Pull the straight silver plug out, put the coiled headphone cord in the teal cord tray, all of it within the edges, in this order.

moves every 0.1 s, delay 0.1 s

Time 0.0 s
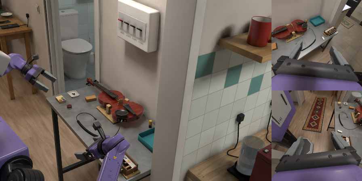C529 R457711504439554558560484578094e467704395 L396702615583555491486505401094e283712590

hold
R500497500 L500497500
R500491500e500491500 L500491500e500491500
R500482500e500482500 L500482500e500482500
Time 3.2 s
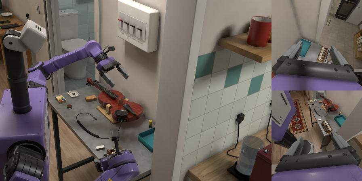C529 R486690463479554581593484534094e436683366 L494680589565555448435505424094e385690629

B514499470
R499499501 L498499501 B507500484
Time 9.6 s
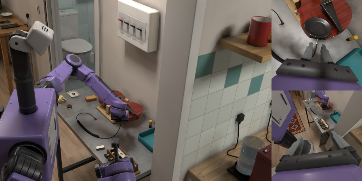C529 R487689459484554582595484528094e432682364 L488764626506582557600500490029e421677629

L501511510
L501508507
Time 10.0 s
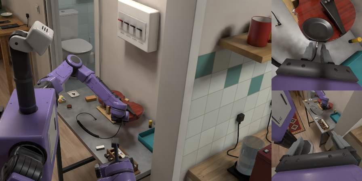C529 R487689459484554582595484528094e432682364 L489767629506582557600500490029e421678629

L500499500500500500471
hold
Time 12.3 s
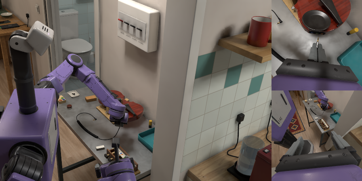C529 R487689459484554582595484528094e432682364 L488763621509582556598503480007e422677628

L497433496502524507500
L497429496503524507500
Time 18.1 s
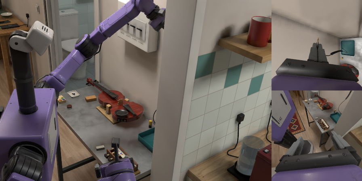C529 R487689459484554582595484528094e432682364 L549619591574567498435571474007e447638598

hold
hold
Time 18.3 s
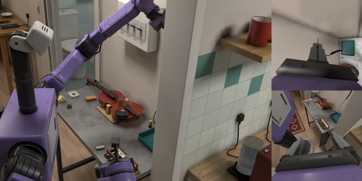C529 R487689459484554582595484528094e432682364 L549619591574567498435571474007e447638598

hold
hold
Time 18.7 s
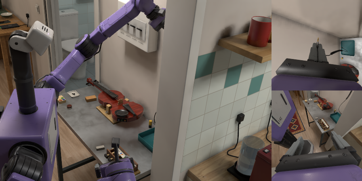C529 R487689459484554582595484528094e432682364 L549618591574567498435571474007e447638598

hold
hold
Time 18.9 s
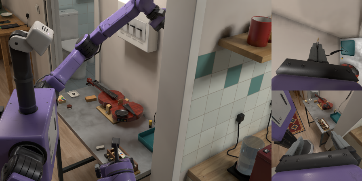C529 R487689459484554582595484528094e432682364 L549618591574567498435571474007e447638598

hold
hold
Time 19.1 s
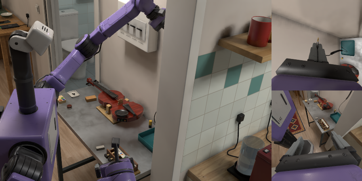C529 R487689459484554582595484528094e432682364 L549618591574567498435571474007e447638598

hold
hold
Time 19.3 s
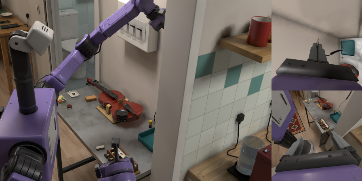C529 R487689459484554582595484528094e432682364 L549618591574567498435571474007e447638598

hold
hold
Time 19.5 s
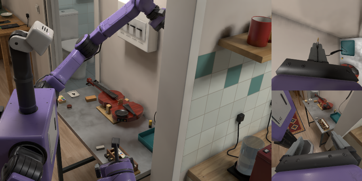C529 R487689459484554582595484528094e432682364 L549618591574567498435571474007e447638598

hold
hold
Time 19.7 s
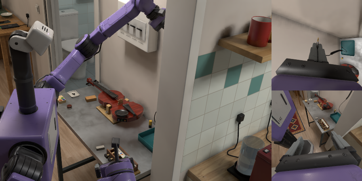C529 R487689459484554582595484528094e432682364 L549618591574567498435571474007e447638598

hold
hold
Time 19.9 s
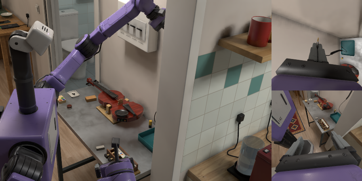C529 R487689459484554582595484528094e432682364 L549618591574567498435571474007e447638598

hold
L496508500
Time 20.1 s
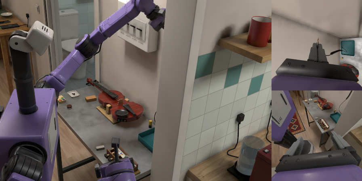C529 R487689459484554582595484528094e432682364 L549619591574567498435571474007e447638598

L492518499500501501500
L486533498500501502500
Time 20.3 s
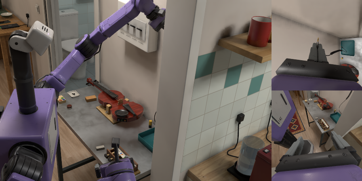C529 R487689459484554582595484528094e432682364 L549619591574567498435571474006e447638599

L483545496500501503500
L485555493500500504500
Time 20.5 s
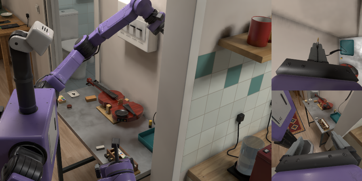C529 R487689459484554582595484528094e432682364 L546626590573568497434571475006e443643606

L491560488500500505500
L499563482500500505500
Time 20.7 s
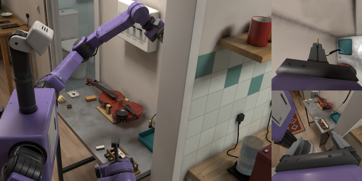C529 R487689459484554582595484528094e432682364 L544636589572569498433569474006e440648611

L507563479500500505500
L510563478499499505500
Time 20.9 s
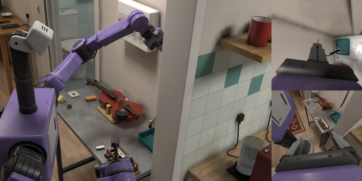C529 R487689459484554582595484528094e432682364 L544643587571571498431568475006e440649613

L511563480497498505500
L509564483495497505500e509523505
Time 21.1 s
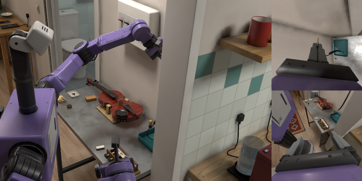C529 R487689459484554582595484528094e432682364 L547656582568573498429565473006e441654614

L508565487494495506500e508525505
L508565493491493506500
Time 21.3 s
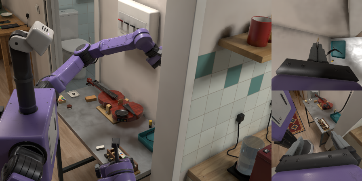C529 R487689459484554582595484528094e432682364 L548666580566575497428562470006e442658615

L509565499489490506500
L511564507486487505500
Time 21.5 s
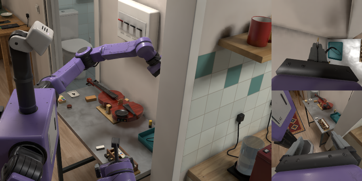C529 R487689459484554582595484528094e432682364 L549674579564577496427559465006e443660616

L513563513485485505500
L513561519484484505500
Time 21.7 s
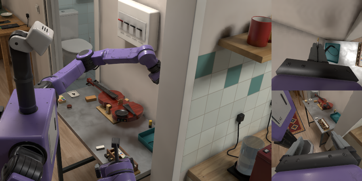C529 R487689459484554582595484528094e432682364 L551684580562578495429554455006e444664617

L512560522483483505500
L510560523483483505500
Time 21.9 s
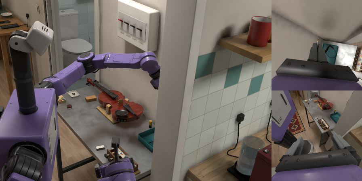C529 R487689459484554582595484528094e432682364 L554696584560580493433546442006e444670618

L507561524483482505500
L503562523484482505500
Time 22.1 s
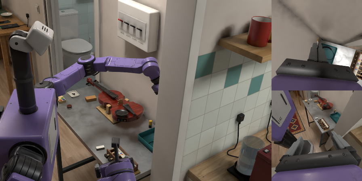C529 R487689459484554582595484528094e432682364 L555704587559580491436540434006e444672618

L498562522484482505500
L493563519485483505500
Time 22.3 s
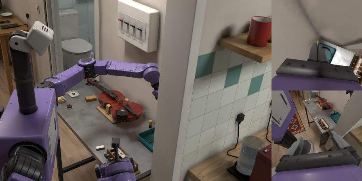C529 R487689459484554582595484528094e432682364 L555714590558581490442532425006e444676619

L490563516486483504500e488526507
L487563510487485504500
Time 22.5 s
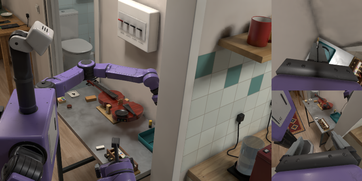C529 R487689459484554582595484528094e432682364 L554726594556582488451521416006e441681620

L486562506488486504500
L486556502490488504500
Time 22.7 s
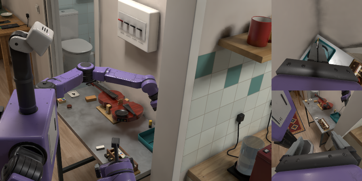C529 R487689459484554582595484528094e432683364 L552736595556582487458514411006e440685621

L488550501492490504500
L490543501494492504500
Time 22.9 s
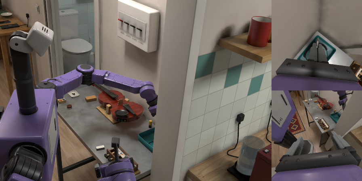C529 R487689459484554582595484528094e432683364 L550745596555583486463509407006e439688622

L493539502495493504500
L494537502496494504500
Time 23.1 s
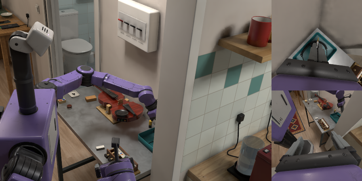C529 R487689459484554582595484528094e432683364 L548751596553583486467505406006e439690621

L495536502497495504500
L495536500498496504500
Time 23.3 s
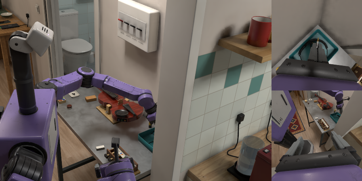C529 R487689459484554582595484528094e432683364 L548757596552584486470503405006e439691621

L495536497498497504500
L496536494499498504500
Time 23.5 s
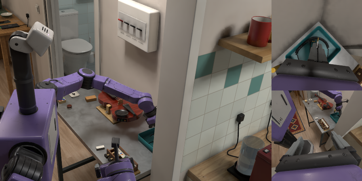C529 R487689459484554582595484528094e432683364 L547763596550585486471501404006e440693620

L496535492500499503500
L497531492501500503500e506514492
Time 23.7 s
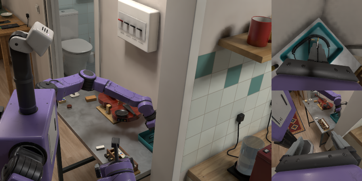C529 R487689459484554582595484528094e432683364 L546769595548586486472500404006e442695619

L497526493
L498517495
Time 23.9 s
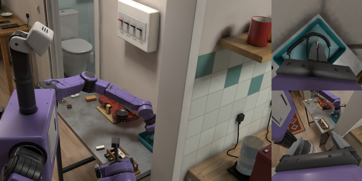C529 R487689459484554582595484528094e432682364 L546773594547587486472500404006e443697618

hold
hold
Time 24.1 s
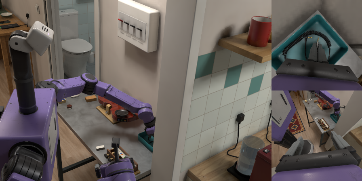C529 R487689459484554582595484528094e432682364 L546776593547587486472500404006e443698617

hold
hold
L500500500500500500519
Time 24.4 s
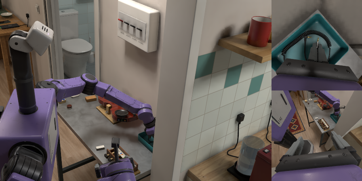C529 R487689459484554582595484528094e432682364 L546776593547587487472500404006e443698617

hold
hold
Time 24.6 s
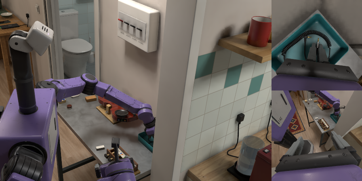C529 R487689459484554582595484528094e432682364 L546776593547587487472500404025e443698617

hold
L499495500
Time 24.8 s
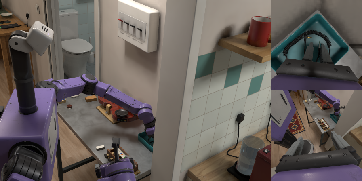C529 R487689459484554582595484528094e432682364 L546776593547587487472500404026e443698617

L496486501
L492474502
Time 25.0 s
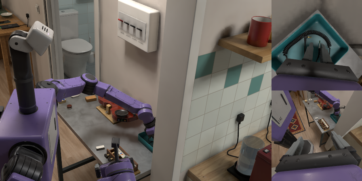C529 R487689459484554582595484528094e432682364 L546775593547587486472500404026e443698617

L488462504
L485454505500500501523
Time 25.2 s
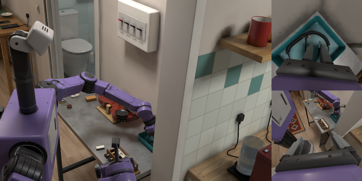C529 R487689459484554582595484528094e432682364 L544771593547587487472500404026e442697618

L483448505
L481446505500500501540
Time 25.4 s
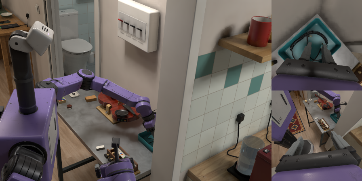C529 R487689459484554582595484528094e432682364 L542764594547587487472500404048e439694621

L480444505500500500532
L482449505500500500517
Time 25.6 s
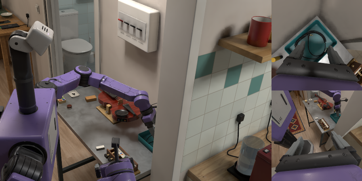C529 R487689459484554582595484528094e432682364 L538753595547587487472500404080e433688624

L485458504
L490472503
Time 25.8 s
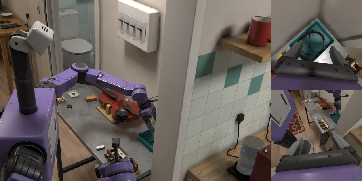C529 R487689459484554582595484528094e432682364 L536747596547587487473501404093e431687625

L495485502
L498494501
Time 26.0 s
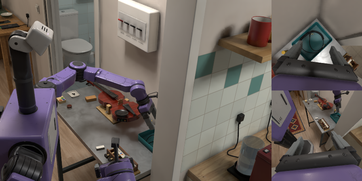C529 R487689459484554582595484528094e432682364 L534742596547587487472500404093e429685626

hold
hold
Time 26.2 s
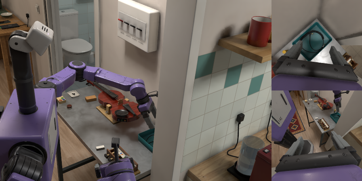C529 R487689459484554582595484528094e432682364 L534741596547587487472500404093e428685626

hold
hold
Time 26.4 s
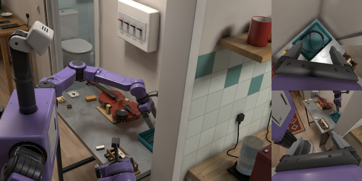C529 R487689459484554582595484528094e432682364 L534741596547588487472500404093e428685626

hold
hold
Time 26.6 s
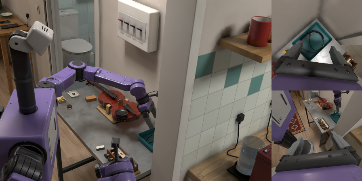C529 R487689459484554582595484528094e432682364 L534741596547588487472500404093e428685626

hold
hold
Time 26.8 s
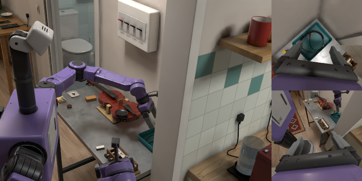C529 R487689459484554582595484528094e432682364 L534741596547588487472500404093e428685626

hold
hold
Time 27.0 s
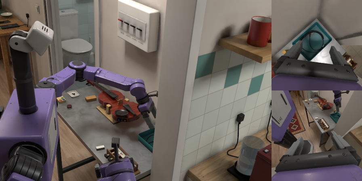C529 R487689459484554582595484528094e432682364 L534741596547588487472500404093e428685626

done
